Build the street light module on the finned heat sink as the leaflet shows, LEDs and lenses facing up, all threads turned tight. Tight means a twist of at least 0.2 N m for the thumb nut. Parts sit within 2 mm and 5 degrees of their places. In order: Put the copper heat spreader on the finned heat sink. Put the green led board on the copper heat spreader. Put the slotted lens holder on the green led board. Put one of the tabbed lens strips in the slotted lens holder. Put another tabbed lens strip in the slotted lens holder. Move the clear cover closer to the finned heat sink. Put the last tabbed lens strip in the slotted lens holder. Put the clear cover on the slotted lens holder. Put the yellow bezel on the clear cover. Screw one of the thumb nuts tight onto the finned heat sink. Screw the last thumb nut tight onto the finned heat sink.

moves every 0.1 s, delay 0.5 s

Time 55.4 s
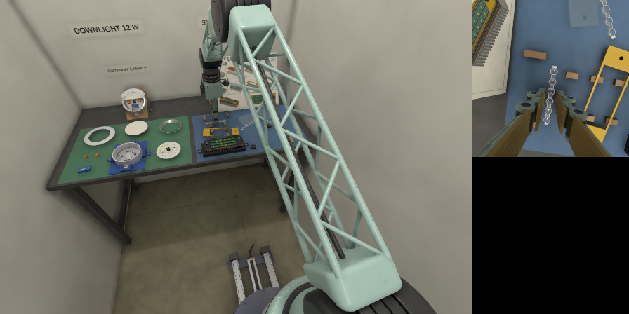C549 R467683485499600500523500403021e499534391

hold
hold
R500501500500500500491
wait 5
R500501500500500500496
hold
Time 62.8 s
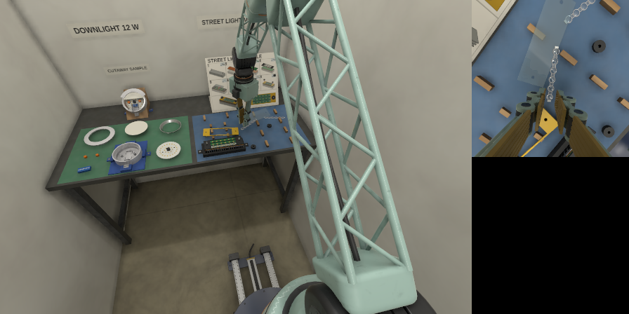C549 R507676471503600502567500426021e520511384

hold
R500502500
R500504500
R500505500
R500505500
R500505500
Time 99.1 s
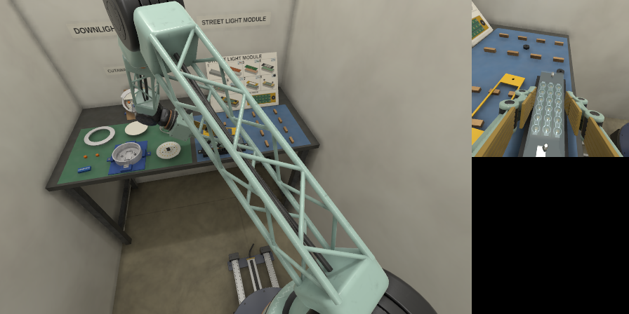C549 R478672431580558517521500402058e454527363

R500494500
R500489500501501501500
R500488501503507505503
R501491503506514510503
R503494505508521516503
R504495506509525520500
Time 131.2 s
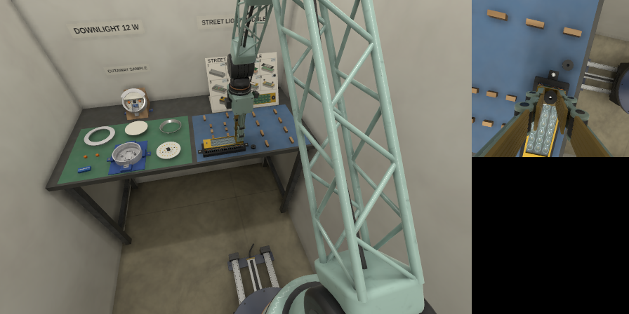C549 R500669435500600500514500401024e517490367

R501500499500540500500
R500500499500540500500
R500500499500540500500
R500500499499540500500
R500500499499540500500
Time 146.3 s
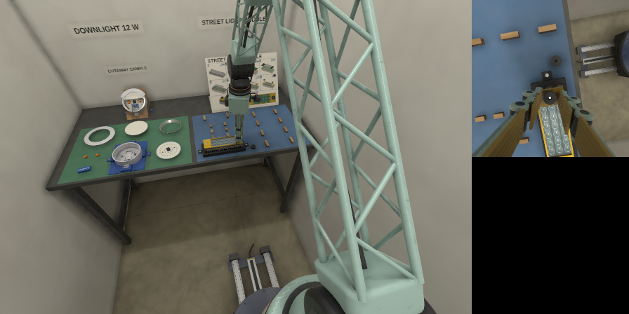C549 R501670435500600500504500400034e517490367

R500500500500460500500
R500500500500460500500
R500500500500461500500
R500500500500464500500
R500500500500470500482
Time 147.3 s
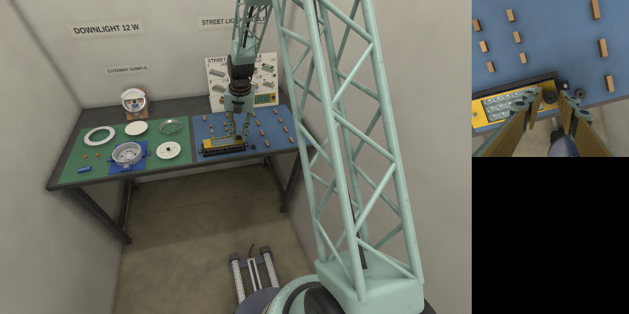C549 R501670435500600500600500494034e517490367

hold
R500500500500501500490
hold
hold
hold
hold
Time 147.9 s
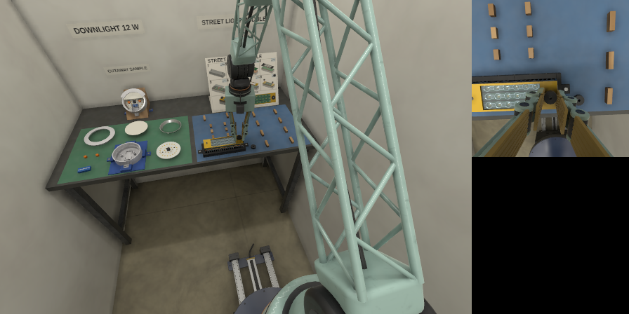C549 R501670435500600500600500503024e517490367

R500500500500516500500
R500500500500533500500
R500500500500540500500
R500500500500540500500
R500500500500540500500
R500500500500540500500
R500500500500540500500
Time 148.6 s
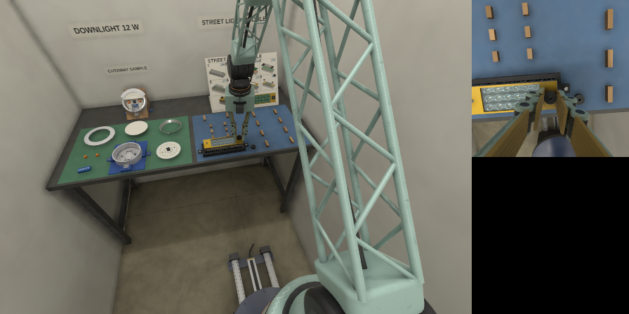C549 R500670435500600500599500486024e517490367

R500500500500540500500
R501500500500540500500
R501500500500540500500
R501500500500540500500
R500500500500540500500
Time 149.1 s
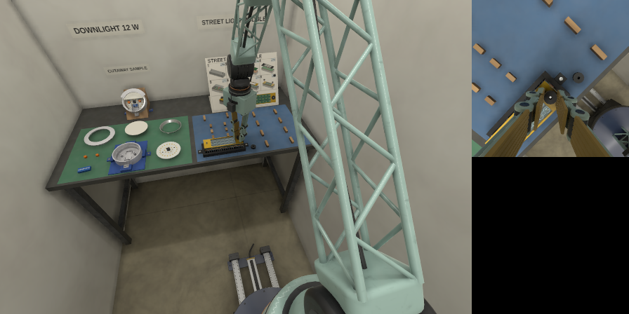C549 R500670435500600500563500422024e517490367

R501500500500540500500
R501500499500540500500
R501500499500540500500
R500500499500540500500
R500500499500540500500
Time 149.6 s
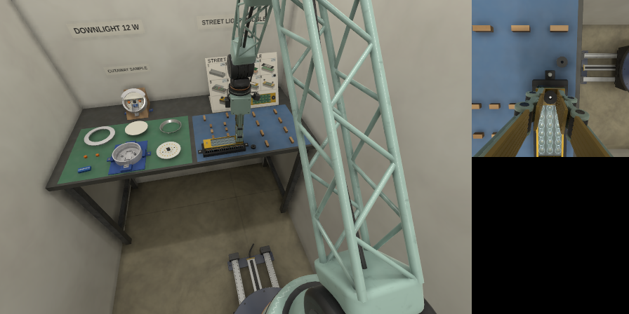C549 R500670435500600500492500400024e517491367

R501500499500540500500
R501500499500540500500
R500500499499540500500
R500500499499540500500
R500500499499540500500
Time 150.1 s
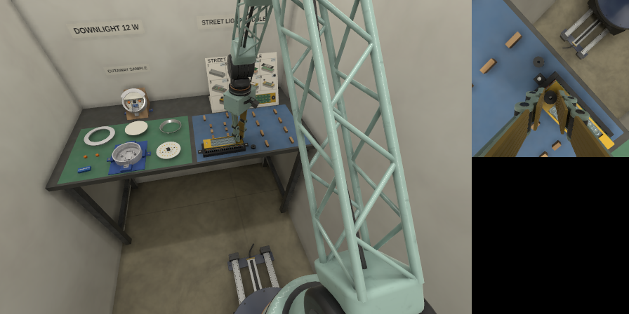C549 R500670436500600500426500432024e517490367

R500500499500540500500
R500500499500540500500
R500500499500540500500
R500500499500540500500
R499500499500540500500
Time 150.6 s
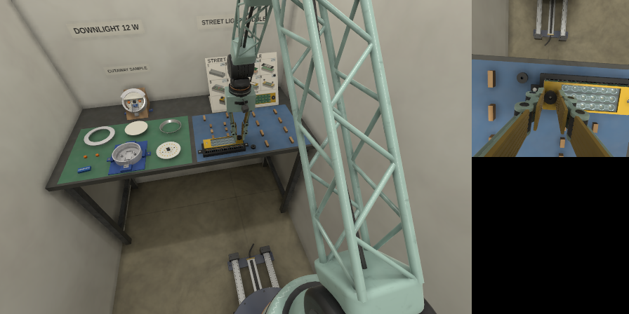C549 R500670436500600500400500501024e517491367

R499500499500540500500
R499500499500540501500
R500500499500540501500
R500500499500540501500
R499500500499540500500
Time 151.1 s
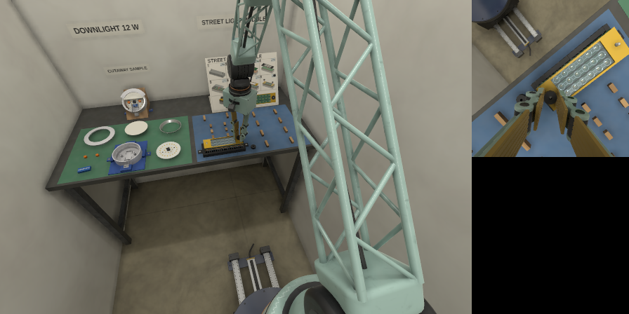C549 R501670436500600500428500569024e517490367

R499500500499540500500
R499500500500540500500
R500500500500540500500
R499500500500540500500
R500500500500540500500
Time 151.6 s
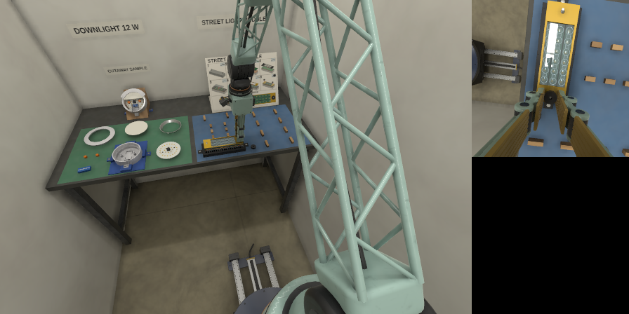C549 R501670435500600500494500600024e517491367

R500500500500537500500
R500499500500534500510
R500499500501522500500
R500499500501509500500
hold
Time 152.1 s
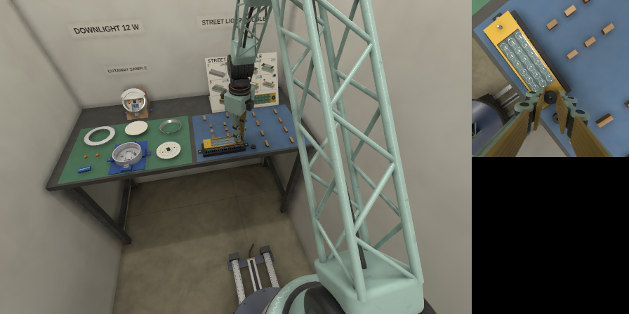C549 R500670435500600500564500577024e517491367

R500500500500498500500
R500501500499485500500
R500500500500470500500
R500500500500461500500
R500500500500458500500
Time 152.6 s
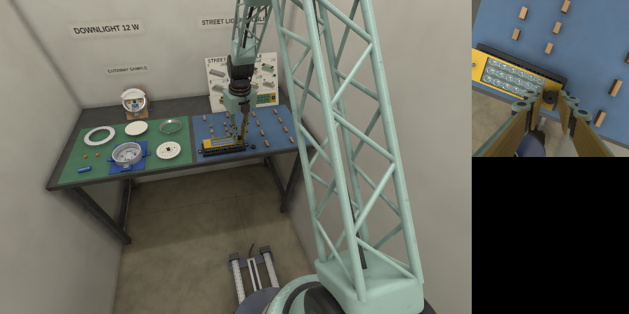C549 R501670435500600500590500544034e517490367

R500500501500458500500
R500500500500459500500
R500500499500459500500
R500500500500459500500
R500500500499459500500
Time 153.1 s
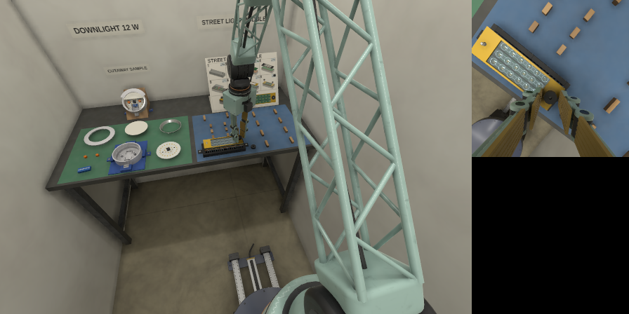C549 R501670435500600500561500579034e517490367

R500500500499459500500
R500500500500459500500
R500500500500459500500
R500500500500459500500
R500501501500458500500
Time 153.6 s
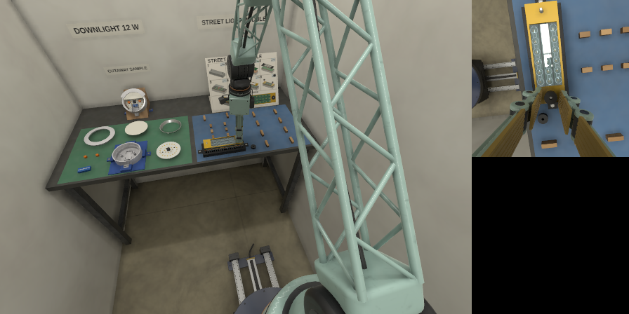C549 R501670435500600500488500599034e517490367

R500500500500458500500
R500500500500459500500
R500500500500459500500
R500499500500459500500
R500500500500459500500
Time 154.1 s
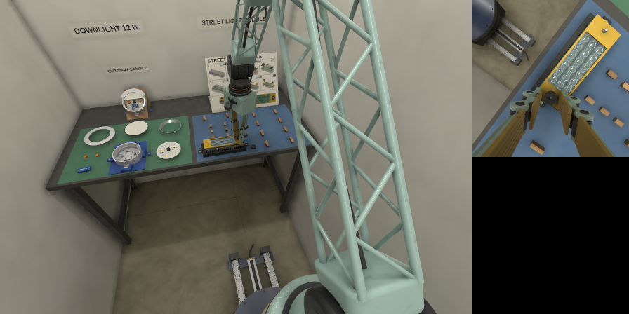C549 R501670435500600500422500563034e517491367

R500500500500459500500
R500500500500459500500
R500500500500459500500
R500500500500461500500
R500500500500466500482
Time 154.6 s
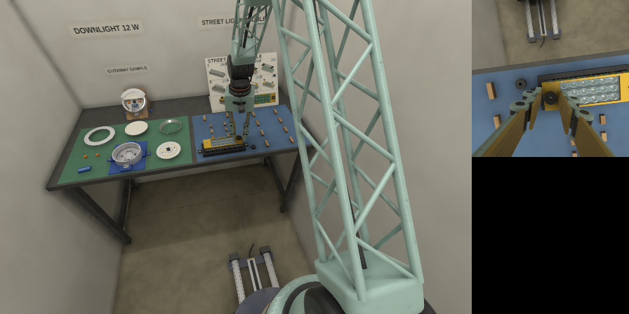C549 R501670435500600500400500490034e517490367

R500500500500479500500
hold
R500500500500499500500
hold
hold
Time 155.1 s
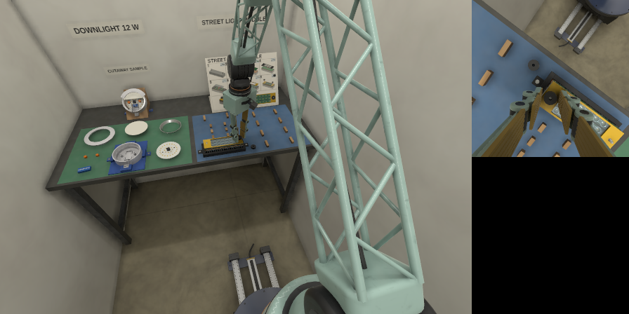C549 R501670435500600500434500425034e517490367

R500500500500503500500
R500500500500515500500
R500500500500529500500
R500500500500537500500
R500500500500540500500
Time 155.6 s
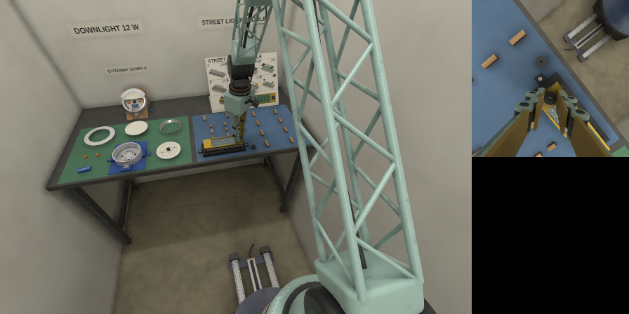C549 R501670435500600500444500417024e517491367

R500500500500541500500
R500500500500541500500
R500500500500541500490
R500500500500540500500
R500500500500538500500
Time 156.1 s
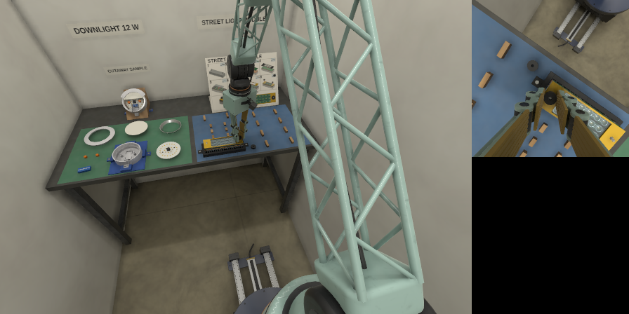C549 R501670435500600500414500449024e517491367

R500500500500533500500
R500500500500520500500
hold
R500500500500501500500
hold
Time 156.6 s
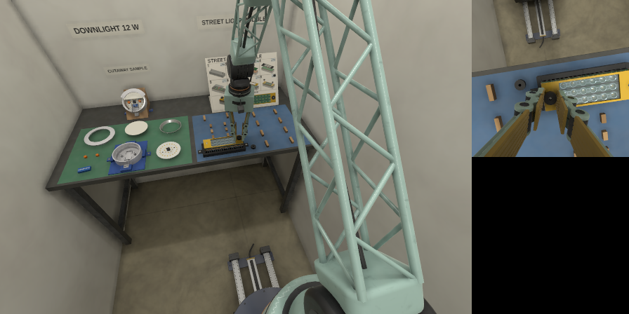C549 R500670435500600500403500522024e517491367

R500500500500502500500
R500500500500508500500
R500500500500514500500
R501500500500518500500
R501500500500519500500
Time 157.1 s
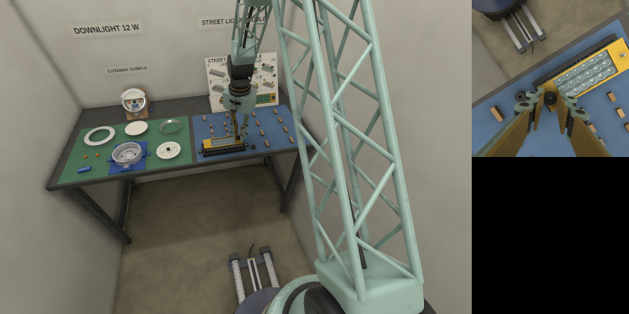C549 R500670435500600500411500546024e517491367

R500500500500519500500
R500500500500518500500
R500500500500518500500
R500500500500519500500
R500500500500519500500
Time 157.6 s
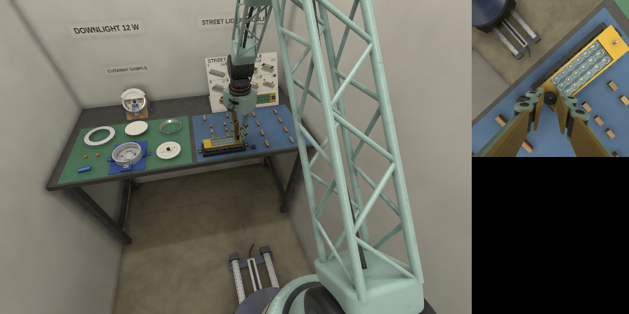C549 R500670435500600500425500566024e517491367

R500500500500518500500
R500500500500514500500
R500500500500510500500
R500500500500498500500
hold
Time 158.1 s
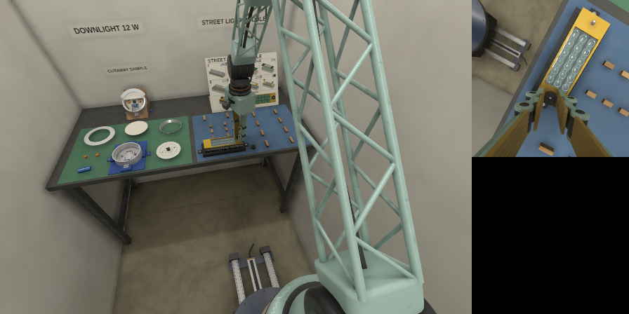C549 R500670435500600500451500587024e517491367

hold
hold
hold
R500500500500508500500
R500500500500518500500
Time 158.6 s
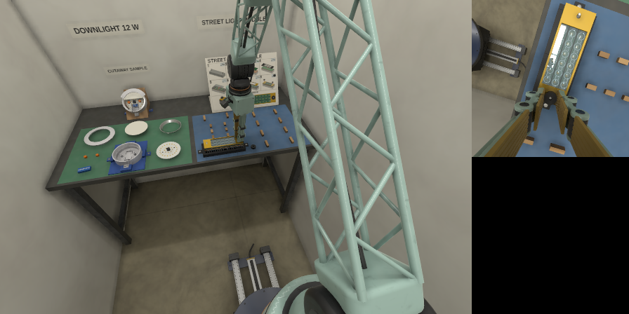C549 R500670435500600500460500592024e517491367

R500500500500523500500
R500500500500523500500
R500500500500523500500
R500500500500523500500
R500500500500523500500
R500499500500522500500
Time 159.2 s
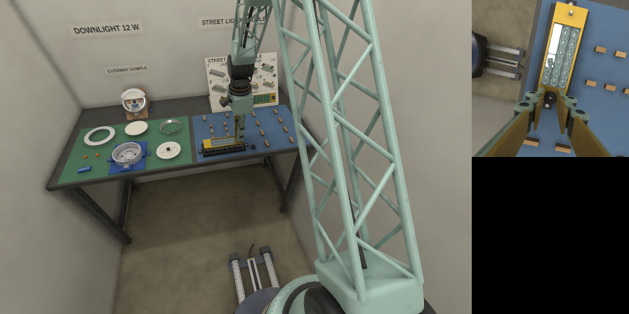C549 R500670435500600500479500598024e517491367

R500499500500522500500
R500499500500520500500
R500499500500513500500
hold
R500499500500502500500
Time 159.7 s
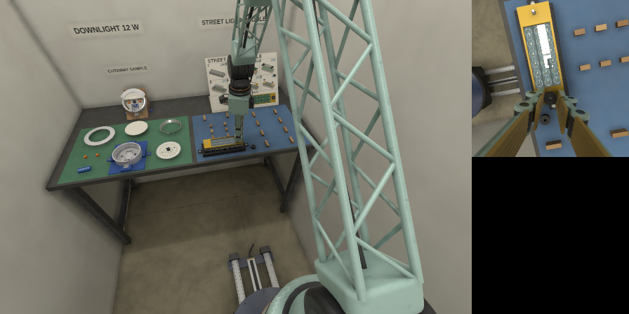C549 R500670435500600500520500598024e517491367

hold
R500499500500501500516
hold
hold
R500499499
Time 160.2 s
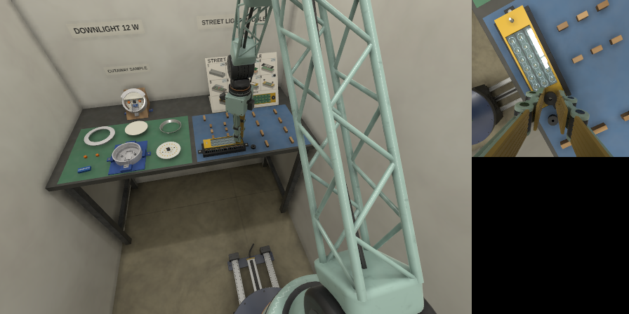C549 R500670435500600500538500592024e517491367

hold
R500500500
hold
hold
hold
R500494500
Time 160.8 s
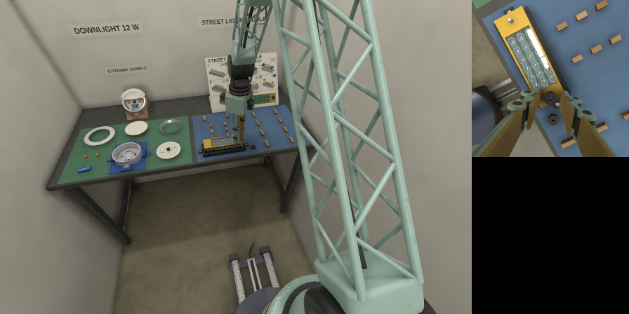C549 R500670435500600500539500592040e517491367

R501488500
R504483499500497500500
R509484499500492500500
R520494497500485500500
R530507495499480500500
R533518495499479500500
R530522495500481500500
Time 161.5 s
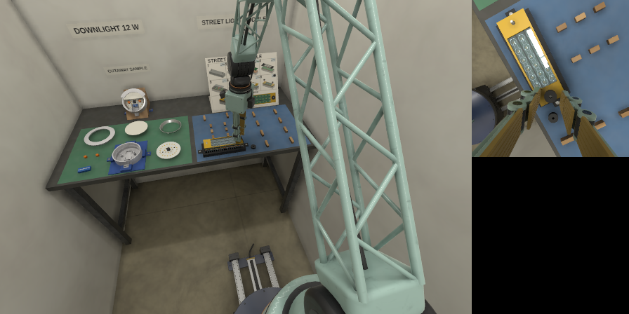C549 R501666435500600500537500593040e518488365

R522523496500485499500
R515521497500490499500
R506516499500495499500
R502510500
R500505500
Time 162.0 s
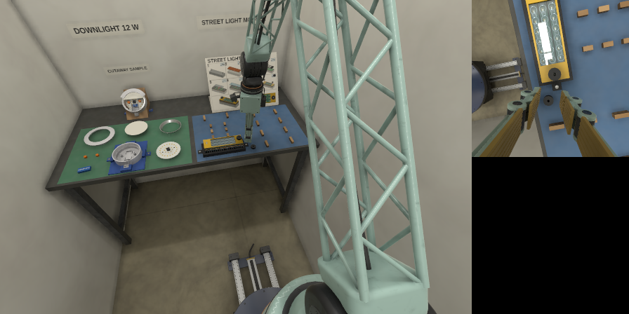C549 R515670433499600500505500600040e526488367

R500502500
hold
hold
hold
R500504500
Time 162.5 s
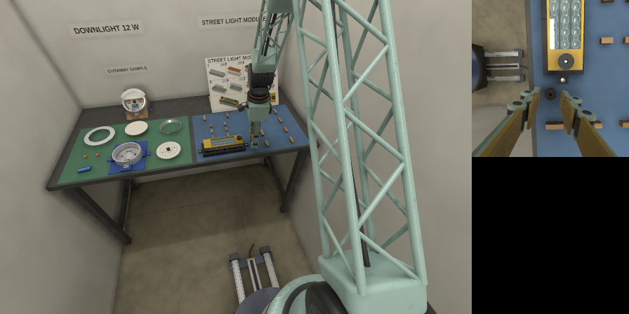C549 R519677432500600500495500600040e528493371

R500508500
R500511500
R500510500
R500508500
R500505500
R500502500
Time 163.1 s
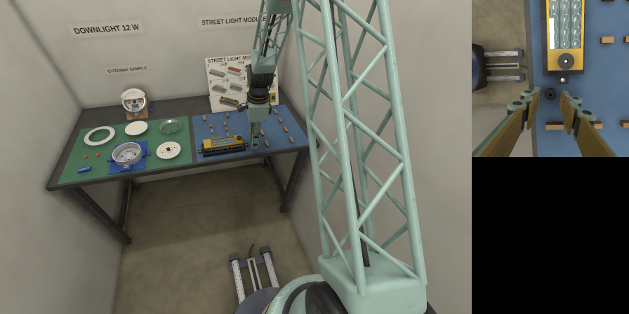C549 R519679433500600500495500600040e528494372

hold
R500500500500500500476
hold
hold
hold
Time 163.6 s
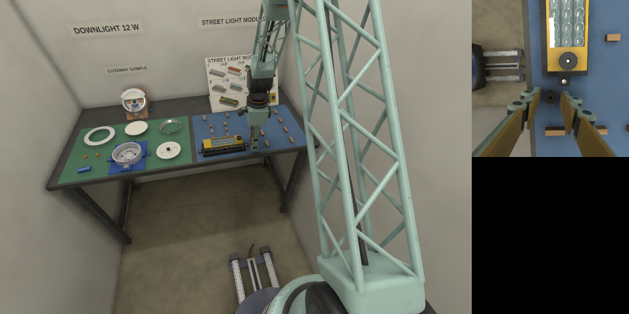C549 R519683433500600500495500600040e527496374

hold
hold
hold
hold
R500494500
R500487500501500500500
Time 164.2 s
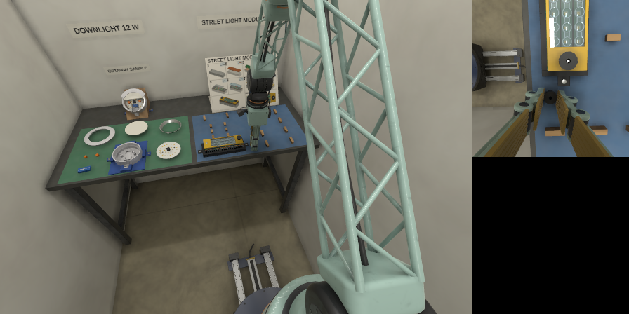C549 R519683433500600500495500600025e527496374

R499480499502500500500
R498479500503497500500
R497479499502487500500
R495482499501477500500
R492484499501470499500
R489486499501468499500
R488488498501467498500
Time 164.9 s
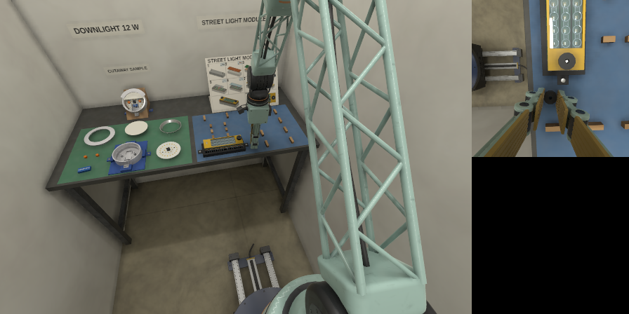C549 R518677433500600502495498600025e528490369

R488489498500466498500
R487491498500466499500
R487492498500467499500
R487493498500466499500
R486493498500466499500
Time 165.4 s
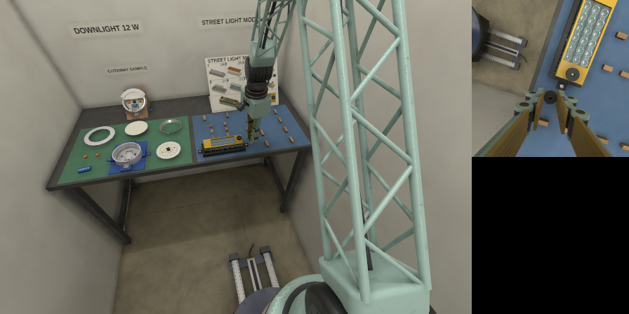C549 R514668432499600505449495586025e526484363

R486494498500467499500
R485494498501467499500
R485495498501466499500
R486495497500466499500
R486496497500466499500
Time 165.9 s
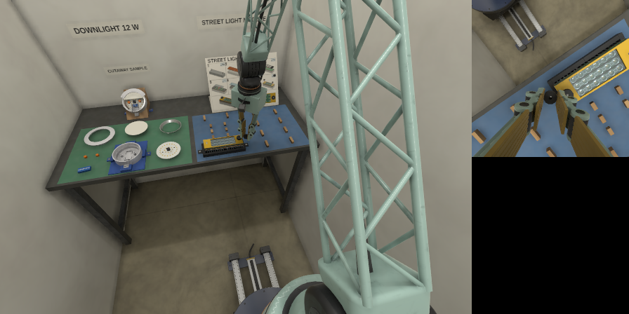C549 R508663431499600505408497538025e522482359

R485496498500467499500
R485497498500467499500
R485497498500466498500
R485498497501466499500
R485498497501466499500
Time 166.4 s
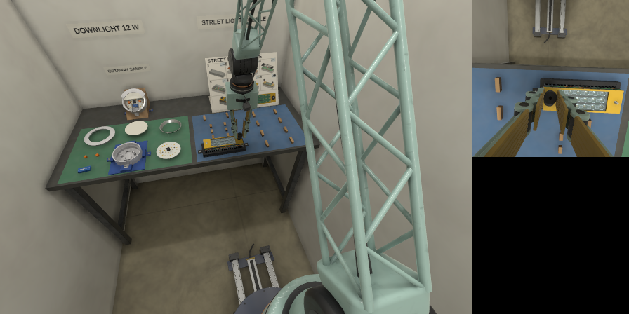C549 R500660429499600505403500476025e518480357

R486498497500467499500
R485498497500467499500
R485498497500466499500
R485498498501466499500
R485499498501466499500
